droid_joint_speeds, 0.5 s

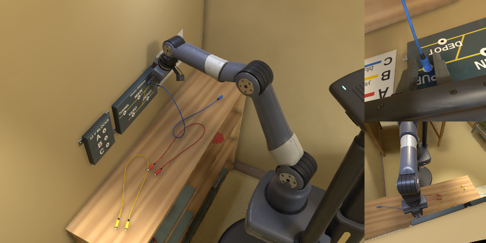R joints 12 42 48 6 68 -12, 695 -116 268, 39 1 -92, 1 100 2, 28. Torso joints 479. Base. Camera 75 841 1235, 32 -61 -73, -89 -46 0

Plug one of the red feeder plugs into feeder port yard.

[0.01, -0.11, 0.08, 0.04, 0.05, -0.11, 0.75, 0.000, 0.000, 0.000, 0.000]
